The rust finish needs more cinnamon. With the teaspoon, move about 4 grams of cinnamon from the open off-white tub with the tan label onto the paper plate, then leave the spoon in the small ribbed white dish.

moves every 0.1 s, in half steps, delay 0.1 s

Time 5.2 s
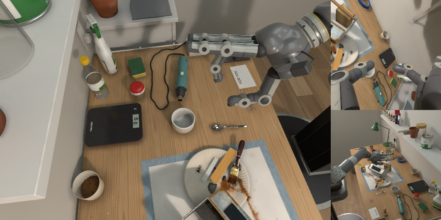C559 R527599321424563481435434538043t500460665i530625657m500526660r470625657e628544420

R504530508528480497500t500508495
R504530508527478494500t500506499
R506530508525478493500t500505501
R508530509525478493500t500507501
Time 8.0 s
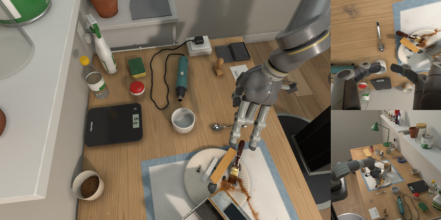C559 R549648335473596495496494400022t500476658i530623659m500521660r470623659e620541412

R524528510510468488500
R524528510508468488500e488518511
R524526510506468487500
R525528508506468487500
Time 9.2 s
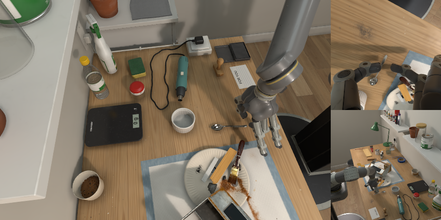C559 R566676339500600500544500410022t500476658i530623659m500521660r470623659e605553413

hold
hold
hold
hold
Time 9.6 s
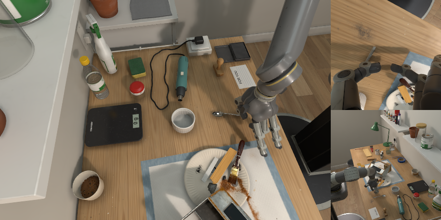C559 R566676339500600500544500410022t500476658i530623659m500521660r470623659e605553412

R501500503500502500500
R501500509500506500500
R501500515500510500500
R504500527500514500500
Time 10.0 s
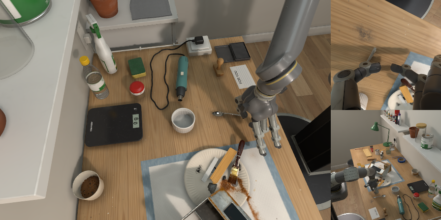C559 R566677341500600500541500409022t500476658i530623659m500521660r470623659e605553413

R506502533500518500500
R505506537500520500500
R504508535500520500500e521506519
R502508526500516500500e516506516
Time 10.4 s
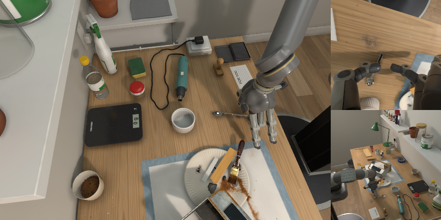C559 R567677348500600500528500404022t500476658i530623659m500521660r470623659e610552416

R503506518500512500500e510502507
R501504509e506500502
hold
hold
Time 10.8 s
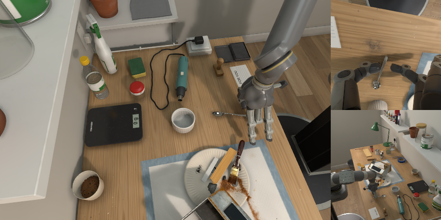C559 R568679351500600500521500402022t500476658i530623659m500521660r470623659e613553419

hold
R500502500500496500500
R499506502500490500500
R497510501500486500500
R497510501500486500500
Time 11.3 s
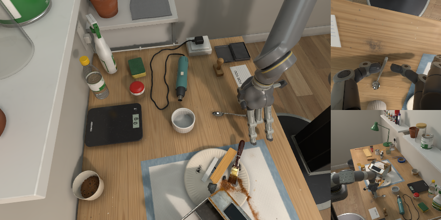C559 R568679351500600500524500403022t500476658i530623659m500521660r470623659e613553418

R498510499
R500510500500496500500
R500512500
R500512500
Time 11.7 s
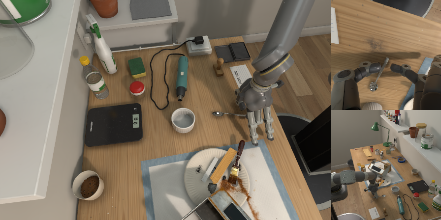C559 R567682351500600500531500405022t500476658i530623659m500521660r470623659e611554418

R500510500
R500510500
R500510500
R500512500e492512504
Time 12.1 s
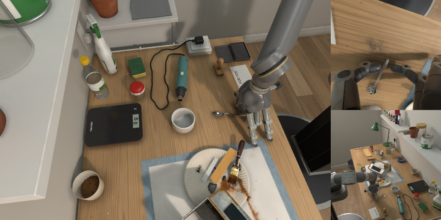C559 R567684351500600500531500405022t500476658i530623659m500521660r470623659e610556418

R500512500e492512504
R500510500e494508500
R500500500
Rr500503497
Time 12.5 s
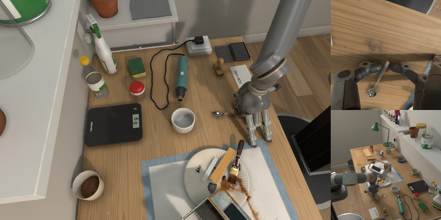C559 R567686351500600500531500405021t500477657i530623659m500521660r470623659e608557419

hold
hold
hold
hold
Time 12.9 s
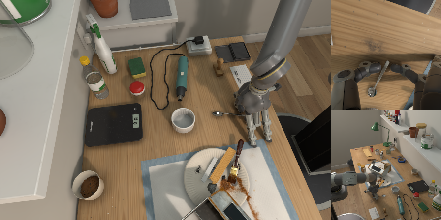C559 R567686351500600500531500405022t500477658i530623659m500521660r470623659e609557419

Rt500499500
hold
hold
hold
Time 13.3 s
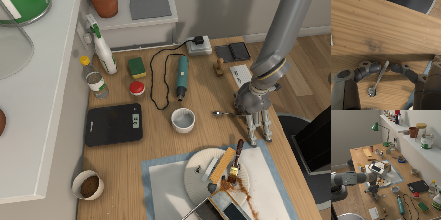C559 R567686351500600500531500405022t500476658i530623659m500521660r470623659e609557419

hold
hold
Rt500500501
hold
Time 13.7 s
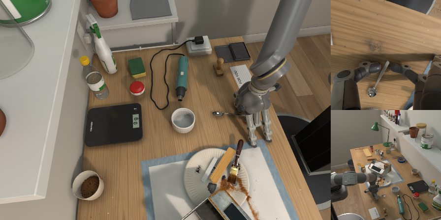C559 R567686351500600500531500405022t500476658i530623659m500521660r470623659e609557419

hold
hold
hold
hold
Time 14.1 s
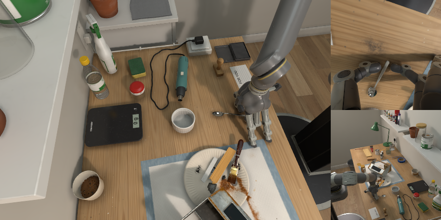C559 R567686351500600500531500405022t500476658i530623659m500521660r470623659e609557419

hold
hold
hold
hold
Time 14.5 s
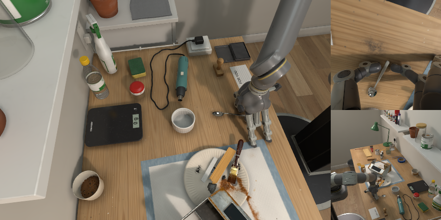C559 R567686351500600500531500405022t500476658i530623659m500521660r470623659e609557419

hold
hold
hold
hold
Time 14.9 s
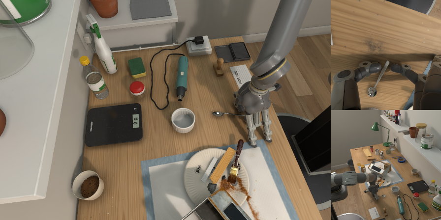C559 R567686351500600500531500405022t500476658i530623659m500521660r470623659e609557419

hold
hold
hold
hold
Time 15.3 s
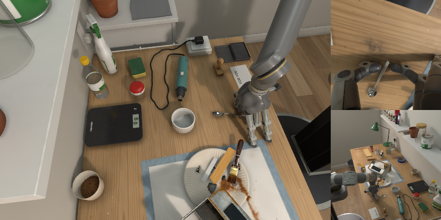C559 R567686351500600500531500405022t500476658i530623659m500521660r470623659e609557419

hold
hold
hold
hold
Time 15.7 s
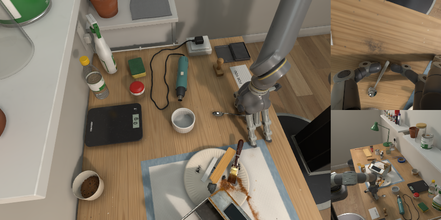C559 R567686351500600500531500405022t500476658i530623659m500521660r470623659e609557419

hold
Rt500500499
Rt500500499
Rt500500499
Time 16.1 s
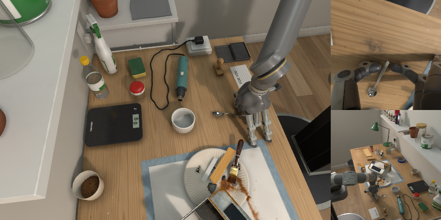C559 R567686351500600500531500405022t500476658i530623659m500521660r470623659e609557419

Rt500500501
Rt500500501
hold
hold
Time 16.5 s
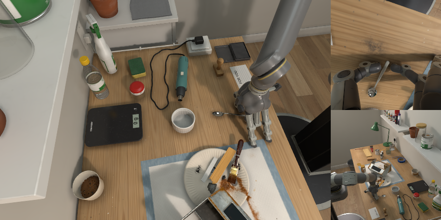C559 R567686351500600500531500405022t500476658i530623659m500521660r470623659e609557419

hold
hold
hold
hold
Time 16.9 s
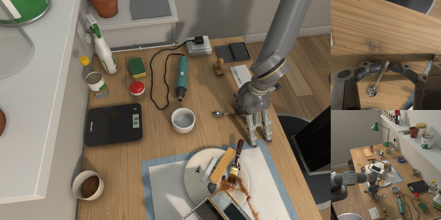C559 R567686351500600500531500405022t500476658i530623659m500521660r470623659e609557419

hold
hold
hold
hold
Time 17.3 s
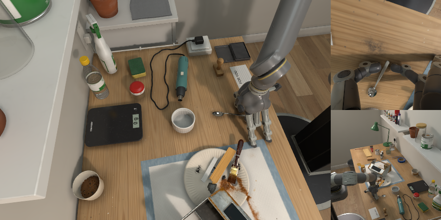C559 R567686351500600500531500405022t500476658i530623659m500521660r470623659e609557419

hold
hold
hold
Rt500499500
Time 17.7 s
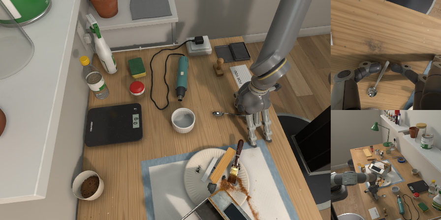C559 R567686351500600500531500405022t500476658i530623659m500521660r470623659e609557419

hold
hold
hold
hold
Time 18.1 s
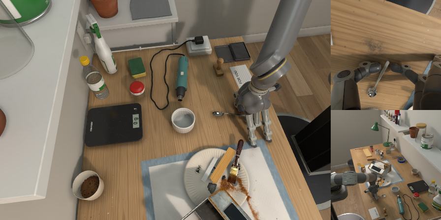C559 R567686351500600500531500405022t500476658i530623659m500521660r470623659e609557419

hold
hold
hold
hold
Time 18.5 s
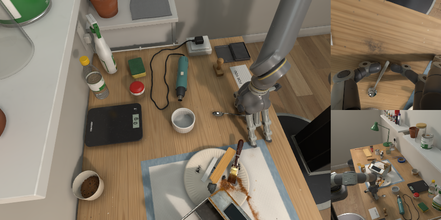C559 R567686351500600500531500405022t500476658i530623659m500521660r470623659e609557419

Rt500500501
hold
hold
hold
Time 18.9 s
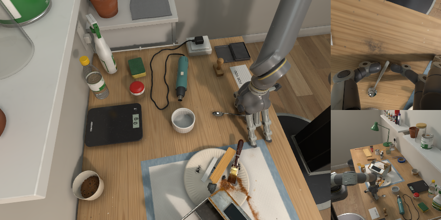C559 R567686351500600500531500405022t500476658i530623659m500521660r470623659e609557419

R500504500t500505500i500502498m500495500r500502498
R500506500
Rm500495500
Rt500503500m500495500
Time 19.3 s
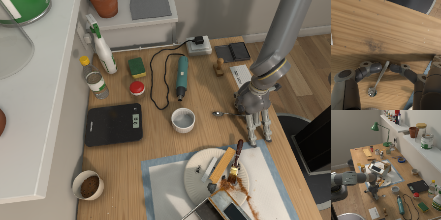C559 R567686352500600500531500405016t500479658i530622659m500518660r470623659e609557419

Rt500503500m500495500
Rm500495500
Rt500503500m500496500
Rt500504501m500496501
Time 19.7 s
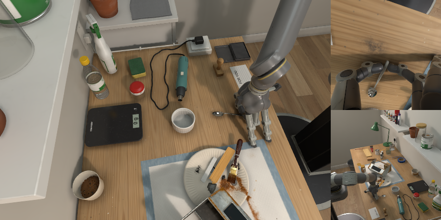C559 R567686352500600500531500405008t500482657i530622659m500513660r470623659e609557419

Rm500496501
Rt500504501m500496501
Rt500501500m500498499
Rt500503498i500501499m500495497r500500499
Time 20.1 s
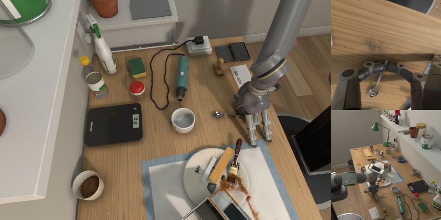C559 R567686351500600499531500405001t500485658i530622659m500509660r470623659e609557419

Ri500499501m500495497r500498502
Ri500498502r500497503
Ri500498502m500495498r500497503
R500502500
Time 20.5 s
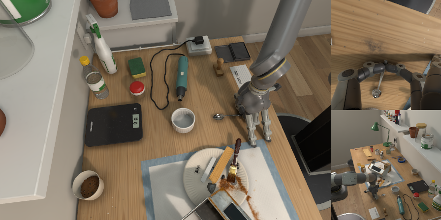C559 R567686351500600499531499405000t500485657i530621661m500509660r470622659e609558419

R500498500
R500492500i500498501r500496503
R500486500
R500472500
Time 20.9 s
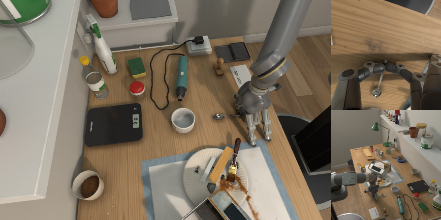C559 R567685351500600499531499405000t500485658i530617663m500508660r470618662e609557419

R500456500
R499440497502502501500e529468495
R496426492501506498500e532464493
R493434477500516494500e511472485
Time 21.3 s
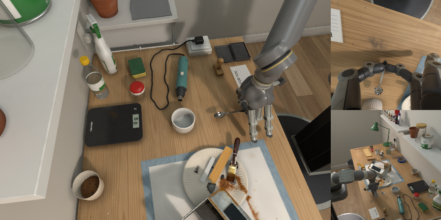C559 R567676351500600500531500405000t500485658i530612667m500508660r470613667e614551418

R484458457501526492500e475490473
R475478446501532490500e450504467
R472486443499536489500e443510467
R472488443499536489500e445514470
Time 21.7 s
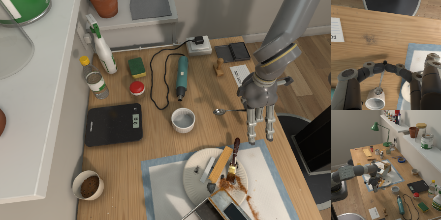C559 R564665343505600500513499401000t500485658i530612668m500508660r470613667e611548413

R470488444497534489500
R465490445497534491500
R463490446497534491500
R461488445495534490500
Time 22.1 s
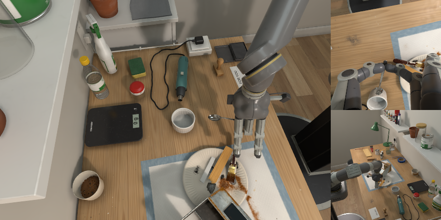C559 R557663331513599496486498401000t500485658i530612668m500508660r470613667e599551406

R458488447494536492500
R455488450494536494500e464526480
R455488450494534492500e466528481
R453490451492534491500e469526479
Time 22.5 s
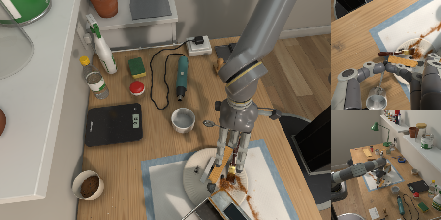C559 R548660318518598489459497409000t500485658i530612668m500508660r470613667e591555400

R448490454492534493500e471524480
R446488458492534493500e473524481
R444488459492536493500e474526481
R439488460492534493500e474530483
